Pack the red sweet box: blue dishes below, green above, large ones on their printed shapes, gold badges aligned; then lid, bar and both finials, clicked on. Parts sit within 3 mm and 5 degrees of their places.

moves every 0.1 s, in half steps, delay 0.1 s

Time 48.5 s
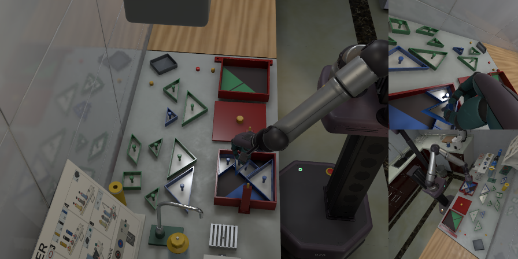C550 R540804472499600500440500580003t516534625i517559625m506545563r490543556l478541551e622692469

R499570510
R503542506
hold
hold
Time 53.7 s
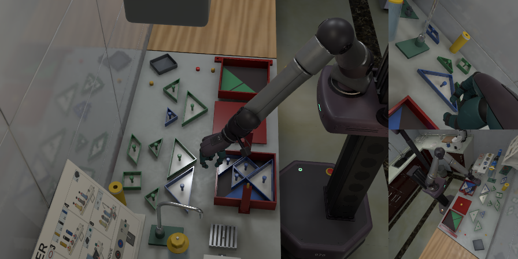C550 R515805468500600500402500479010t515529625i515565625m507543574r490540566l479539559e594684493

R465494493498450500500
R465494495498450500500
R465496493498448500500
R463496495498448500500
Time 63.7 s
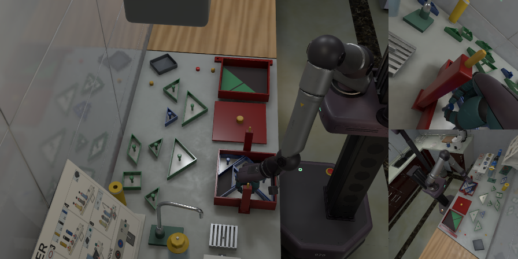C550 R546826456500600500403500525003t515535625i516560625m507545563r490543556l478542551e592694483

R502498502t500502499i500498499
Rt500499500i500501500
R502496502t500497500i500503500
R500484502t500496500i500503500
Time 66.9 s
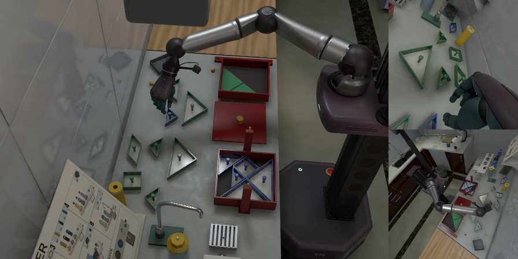C550 R476812545500600500458500409011t515528625i515565625m506544574r490540566l479539559e570745588

R510550553500486500500
R506536527
hold
hold
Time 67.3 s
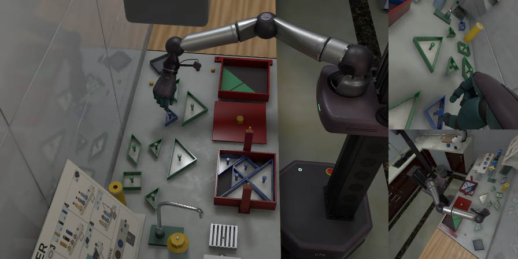C550 R476818550500600499462499408011t515528625i515565625m506544574r490540566l479539559e570750588

hold
hold
hold
hold
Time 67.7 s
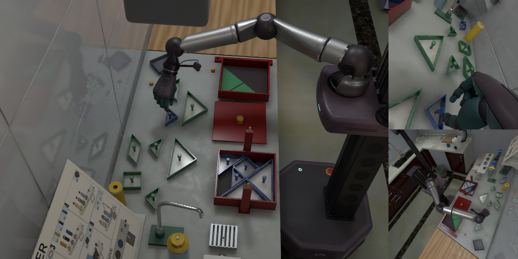C550 R476818550500600500462500407011t515528625i515565625m506544574r490540566l479539559e570750588

hold
R504498497
hold
hold
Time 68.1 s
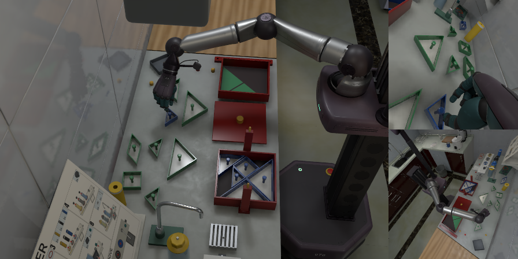C550 R477818550500600500462500408011t515528625i515565625m506544574r490540566l479539559e570750588

hold
R502508500
R502520500
R502536500
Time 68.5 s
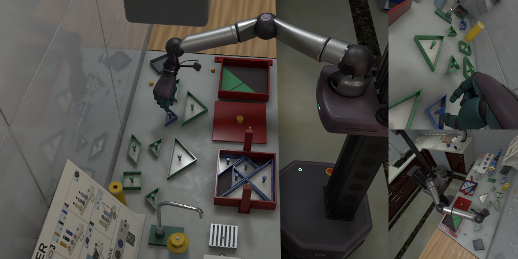C550 R477819550500600500462500408011t515528625i515565625m506544574r490540566l479539559e570751588

R502544500
R502544500
R502536500t500506500i500496500
R502524500
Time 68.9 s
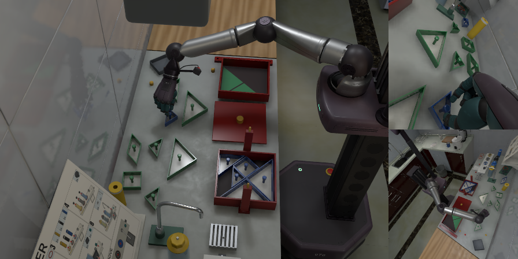C550 R477826550500600500462500408010t515529625i515564625m506544574r490540566l479539559e569754587

R502514500t500506500i500495500
Rt500506500i500495500
Rt500501500i500499500
Rt501505498i501496498m500500499r500500499l500500499
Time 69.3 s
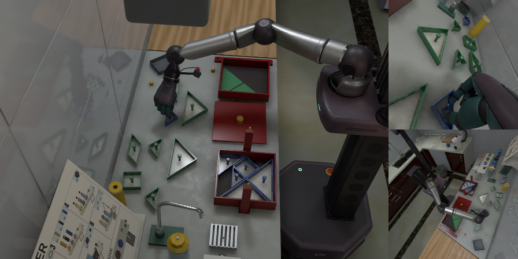C550 R477828550500600500462500408004t515534625i515561626m506544574r490540566l479539559e569755587

Rt501510497i501492497m500500497r500500497l501500497
hold
Rt501509497i501492498m500500497r500500497
Rm500500497r500500497l501500498
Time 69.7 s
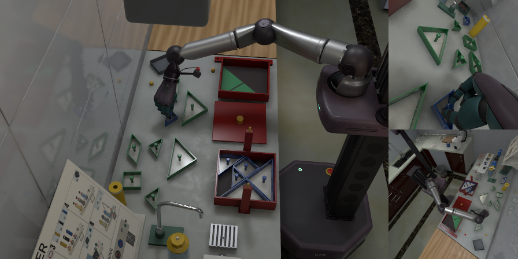C550 R477828550500600500462500408002t515535625i516560625m506544571r490540563l479539557e569755587

Rm500500497l501500498
R502496498m500500497r500500497l500500498
R502482500m500500497r500500497l500500498
R504464499
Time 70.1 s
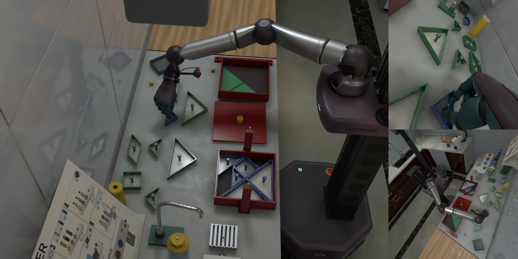C550 R476827550500600500462500407002t515535624i516560625m507544568r491540560l479539554e569755587

R507438503m500500497r500501497l500501498e508470513
R513416504500504500500e516454524
R526394512500510500500m500500497e535438543
R541382520500520500500e553422561
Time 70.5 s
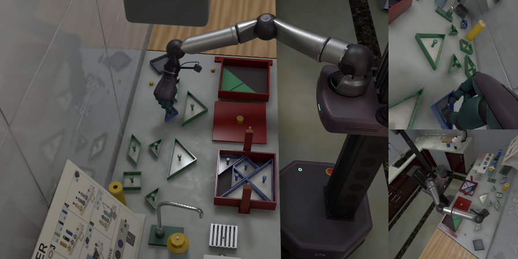C550 R478817551500600500460500408002t515535624i516560625m507544565r491541557l479540552e572749590

R563390533500530500500m500501498r499501499l500501499
R583408542500538500500
R596442550500544500500
R603474552500548500500
